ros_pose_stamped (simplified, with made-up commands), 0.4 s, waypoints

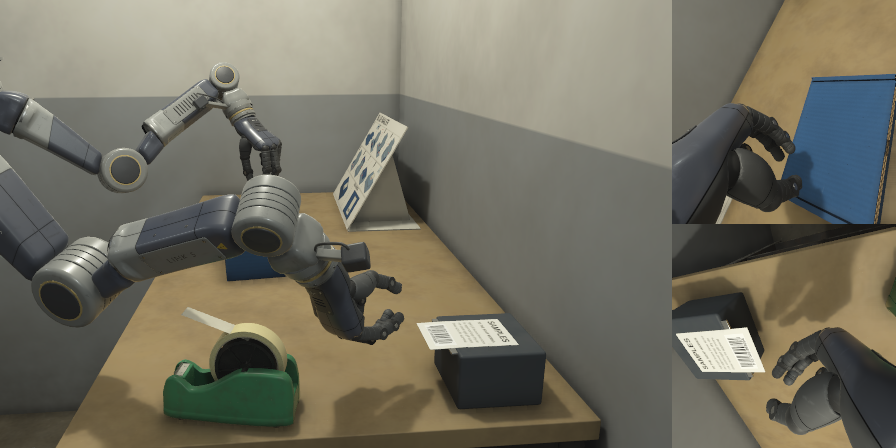R 655 -419 113, 91 38 -19, -15 -12 -98, 22, tips 15 28 124, 24 65 126, 6 66 125, -10 40 66, -21 39 59. L 617 195 167, -3 4 -100, -59 80 5, 24, tips 15 -28 124, 23 -66 126, 6 -66 125, -10 -40 66, -21 -39 59. Base. Camera 340 -1063 422, 33 90 -27, 94 -35 -1
right_pose: {position: {x: 0.6546, y: -0.4188, z: 0.1134}, orientation: {x: -0.652, y: 0.410, z: -0.365, w: 0.523}}
right_gripper: {position: 0.0225}
right_thumb: {thumb_x: 0.0149, thumb_y: 0.0282, thumb_z: 0.1244}
right_index: {index_x: 0.0239, index_y: 0.0653, index_z: 0.1258}
right_middle: {middle_x: 0.0059, middle_y: 0.0659, middle_z: 0.1252}
right_ring: {ring_x: -0.0101, ring_y: 0.0404, ring_z: 0.0661}
right_little: {little_x: -0.0212, little_y: 0.0388, little_z: 0.0595}
left_pose: {position: {x: 0.6170, y: 0.1949, z: 0.1666}, orientation: {x: 0.313, y: -0.949, z: -0.025, w: 0.009}}
left_gripper: {position: 0.0236}
left_thumb: {thumb_x: 0.0153, thumb_y: -0.0276, thumb_z: 0.1242}
left_index: {index_x: 0.0235, index_y: -0.0665, index_z: 0.1257}
left_middle: {middle_x: 0.0060, middle_y: -0.0658, middle_z: 0.1255}
left_ring: {ring_x: -0.0097, ring_y: -0.0405, ring_z: 0.0661}
left_little: {little_x: -0.0214, little_y: -0.0391, little_z: 0.0593}
base: {forward: 0.0000, left: 0.0000, turn_left: 0.000}

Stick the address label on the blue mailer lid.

right_pose: {position: {x: 0.6548, y: -0.4425, z: 0.0924}, orientation: {x: -0.606, y: 0.480, z: -0.320, w: 0.548}}
right_gripper: {position: 0.0224}
right_thumb: {thumb_x: 0.0148, thumb_y: 0.0277, thumb_z: 0.1244}
right_middle: {middle_x: 0.0060, middle_y: 0.0659, middle_z: 0.1252}
right_ring: {ring_x: -0.0101, ring_y: 0.0404, ring_z: 0.0658}
right_little: {little_x: -0.0210, little_y: 0.0388, little_z: 0.0594}
left_gripper: {position: 0.0235}
left_thumb: {thumb_x: 0.0154, thumb_y: -0.0272, thumb_z: 0.1243}
left_index: {index_x: 0.0232, index_y: -0.0658, index_z: 0.1259}
left_middle: {middle_x: 0.0060, middle_y: -0.0660, middle_z: 0.1256}
left_ring: {ring_x: -0.0097, ring_y: -0.0405, ring_z: 0.0662}
left_little: {little_x: -0.0212, little_y: -0.0391, little_z: 0.0594}
base: {forward: 0.0000, left: 0.0001, turn_left: 0.000}
